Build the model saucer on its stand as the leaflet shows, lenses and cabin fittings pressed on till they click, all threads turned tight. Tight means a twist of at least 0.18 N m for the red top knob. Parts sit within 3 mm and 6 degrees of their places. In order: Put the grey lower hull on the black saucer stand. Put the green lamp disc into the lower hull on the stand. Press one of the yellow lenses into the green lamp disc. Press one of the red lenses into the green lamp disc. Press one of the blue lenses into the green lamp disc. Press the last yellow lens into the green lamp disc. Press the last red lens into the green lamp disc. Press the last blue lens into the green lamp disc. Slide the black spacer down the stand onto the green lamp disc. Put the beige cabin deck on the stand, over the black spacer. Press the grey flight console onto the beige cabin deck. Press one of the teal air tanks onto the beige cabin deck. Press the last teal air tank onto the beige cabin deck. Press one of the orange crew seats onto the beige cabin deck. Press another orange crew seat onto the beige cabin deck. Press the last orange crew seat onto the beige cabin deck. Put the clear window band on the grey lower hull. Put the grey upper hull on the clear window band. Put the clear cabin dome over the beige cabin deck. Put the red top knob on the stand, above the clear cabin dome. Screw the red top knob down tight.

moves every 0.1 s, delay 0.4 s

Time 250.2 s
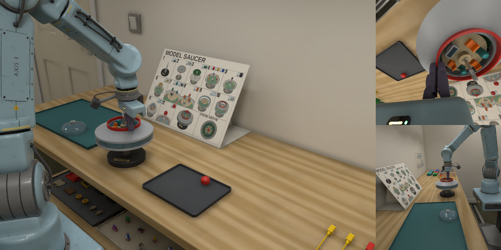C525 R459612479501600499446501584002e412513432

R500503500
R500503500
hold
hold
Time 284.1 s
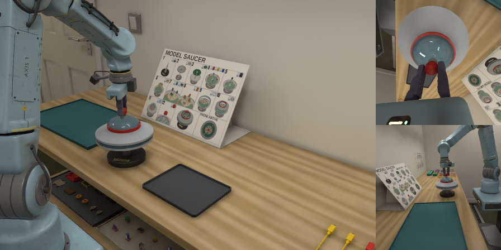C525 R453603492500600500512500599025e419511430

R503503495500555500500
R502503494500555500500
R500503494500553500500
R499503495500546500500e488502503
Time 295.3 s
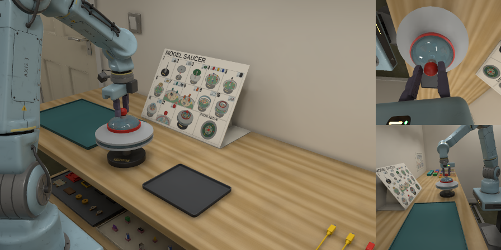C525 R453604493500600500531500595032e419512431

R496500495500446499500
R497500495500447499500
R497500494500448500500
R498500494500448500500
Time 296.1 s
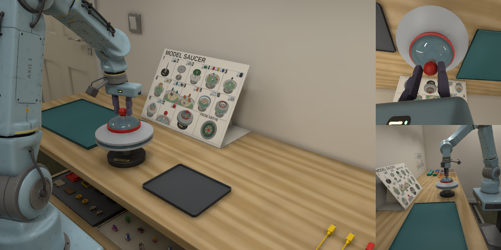C525 R449604490500600500404500528032e423510425

R504500496500451500500
R505500496500451500500
R506500497500450500500
R506500498500450500500
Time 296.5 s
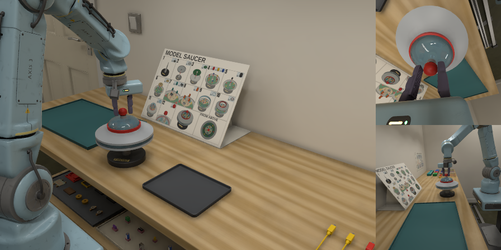C525 R449604487500600500412500453032e424510422

R506500499500451500500
R506500500500451500500
R506500502500453500500
R506500503500457500500e503501503
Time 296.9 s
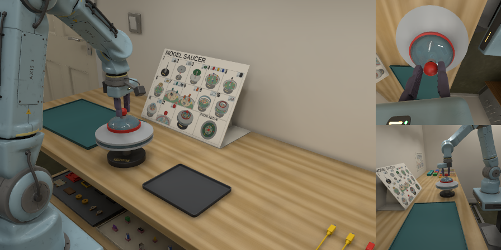C525 R451604486500600500458500409032e426510421

R504500503500465500500
R501500503500476500500
R500500502500487500468
R499500501500494500500
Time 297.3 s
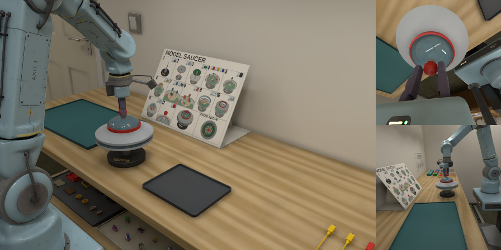C525 R454604486500600500538500408032e429510421

hold
hold
R500500500
hold
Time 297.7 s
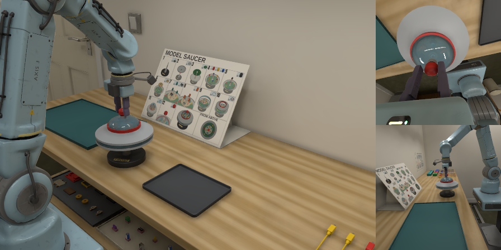C525 R455604487500600500570500429030e430510422

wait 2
R499501499500517500500
R497501498500534500500
R496502498500544500500
R495502499501548500500
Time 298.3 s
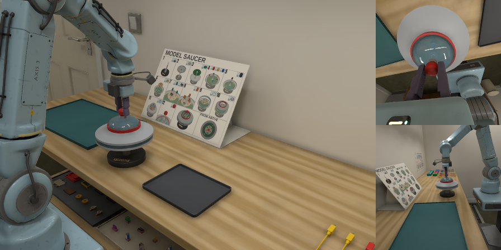C525 R455604487500600500571500430024e430510422

R495502500501550500500
R495502501500550500500
R495503501500550500500
R495503502500551500500
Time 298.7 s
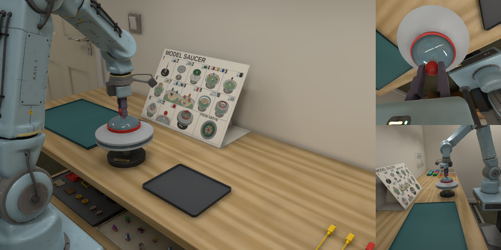C525 R454604487500600500545500411024e428510422

R496503503500551500500
R496503504500551500500
R497503504500550500500
R498503505500550501500
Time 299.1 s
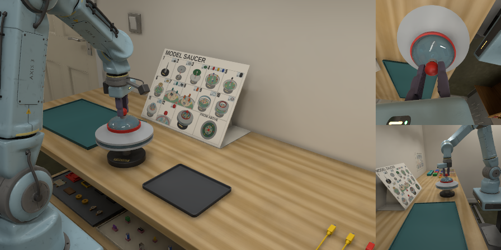C525 R452604486500600500464500407024e426510422

R499503505500550501500
R500503505500551500500
R501503505500552500500
R502503505500553500500e493503509
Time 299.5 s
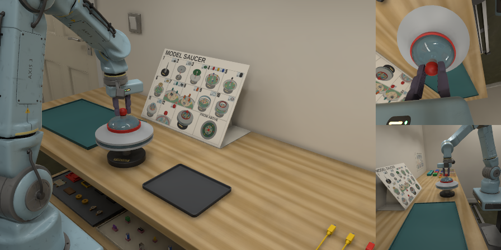C525 R450604488500600500414500449024e424510423

R503503505500553500500
R504503504500553501500
R504503503500554501500
R505503502500555500500
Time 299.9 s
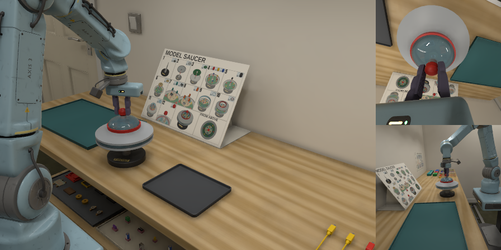C525 R450604490500600500405500532024e423510425

R505503501500555500500
R506503500500556501500
R505503499500556501500
R505503498500555500500
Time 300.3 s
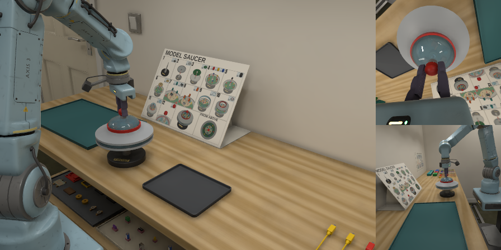C525 R451604492500600500456500590024e420511428

R504503497500555500500
R504503496500555500500
R503503495500556500500e489501505
R502503495500555500500e488501505
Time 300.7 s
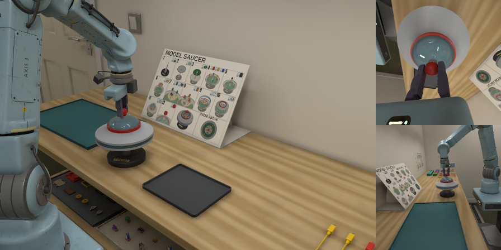C525 R453604492500600500537500593024e418512431

R501503495500551500500e489501504
R500503496500545500500
R499503497500531500500
R499503499500514500500
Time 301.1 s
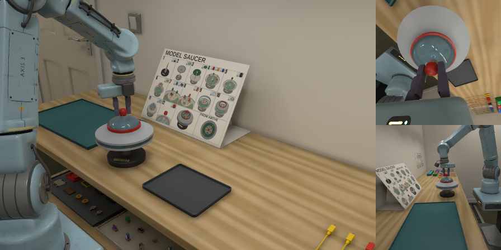C525 R455604491500600500593500536024e415512432

hold
hold
R500500500500500500500
hold
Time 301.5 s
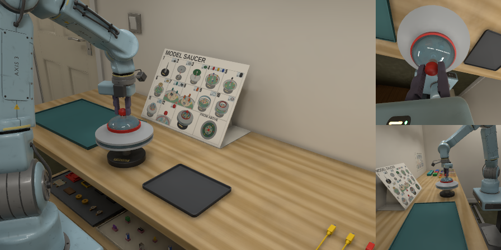C525 R456604489500600500596500473024e411513433

hold
hold
R500500500500500500510
R500500500500500500508
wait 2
R500500501500498500500
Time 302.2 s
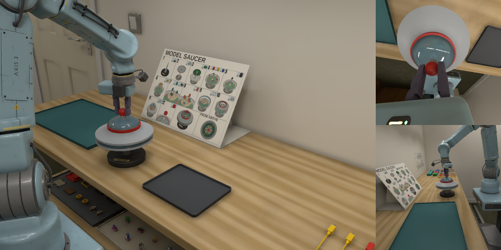C525 R455604489500600500595500470024e411513433

R501500502500485500500
R502500504500469500500
R501500505500456500500
R500500506500450500500
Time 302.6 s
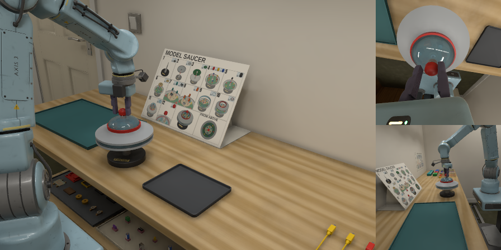C525 R456604488500600500595500470032e411513433

R498500506500446500500
R496500506500444500500
R495500505500443500500
R494500504500444500500
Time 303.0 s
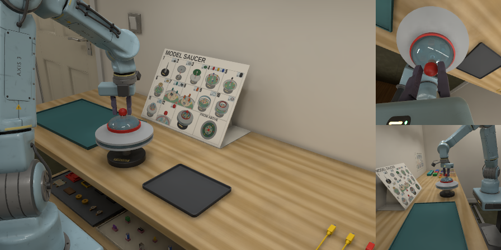C525 R456604490500600500600500510032e414513433

R493500503500443500500
R493500501500443500500
R493500499500445500500
R493500498500446499500
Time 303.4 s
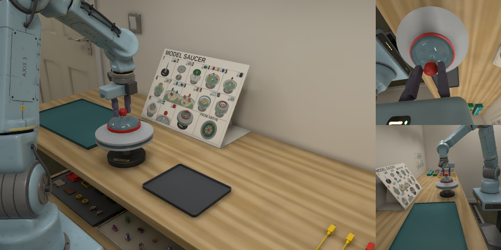C525 R455604492500600500559500580032e418512432

R494500497500445499500
R495500496500446500500
R496500494500447500500
R497500494500447500500
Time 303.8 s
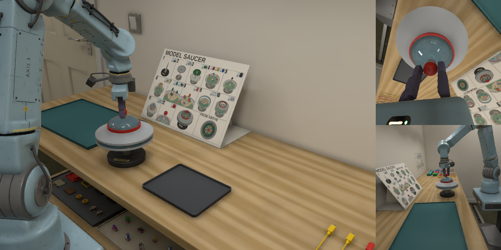C525 R452604493499600500479500598032e420512429

R498500494500448500500
R499501494500449500500
R500500493500449500500
R502500494500449499500
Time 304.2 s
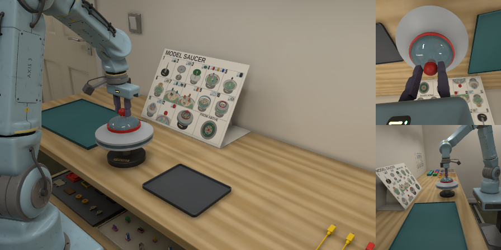C525 R449604491500600500415500553032e422511426

R503500494500450499500
R504500495500450500500
R505500496500450500500
R506500497500451500500
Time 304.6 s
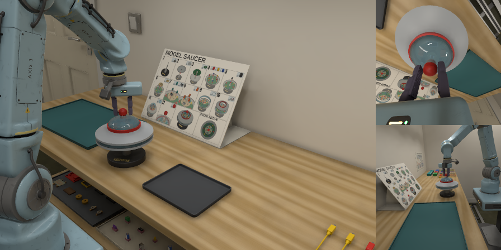C525 R449604488499600500402499478032e424510423

R506500498500451500500
R506500499500450500500
R506500500500450500500
R506500501500451500500
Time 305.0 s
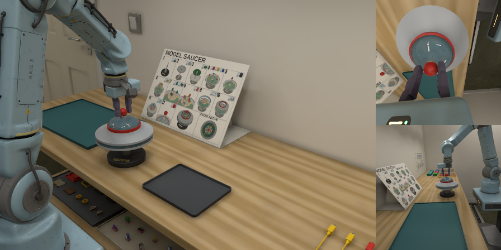C525 R451604486500600500444500417032e426510421

R506500502500455500500
R504500503500461500500e503501503
R502500503500472500500e501501504
R500500503500483500468
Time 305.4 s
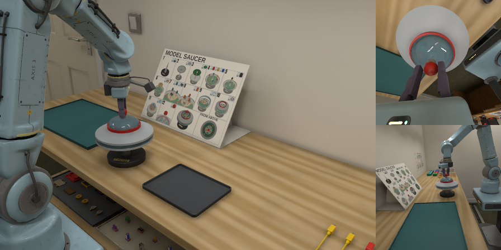C525 R453604486500600500514500401032e428510421

R500500502500492500500
hold
hold
hold
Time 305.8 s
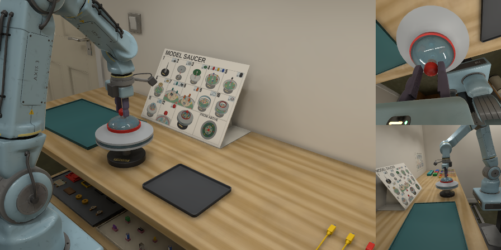C525 R455604487500600500563500422032e430510422

hold
R499501500500517500500
R497501499500534500500
R496502499500544500500
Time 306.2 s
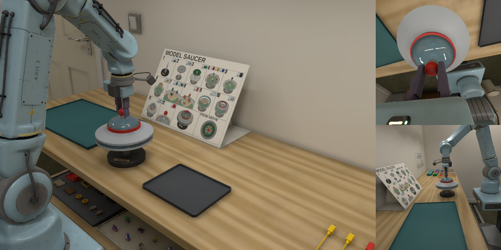C525 R455604487500600500571500430025e430510422

R495502499500548500500
R495502500500551500500
R495502501500552500500
R495503502500551500500
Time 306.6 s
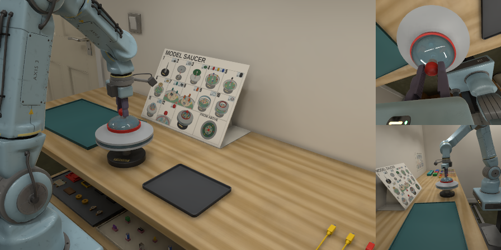C525 R454604487500600500552500415025e429510422

R495503503500552500500
R496503504500552500500
R497503504500551500500
R497503505501551500500
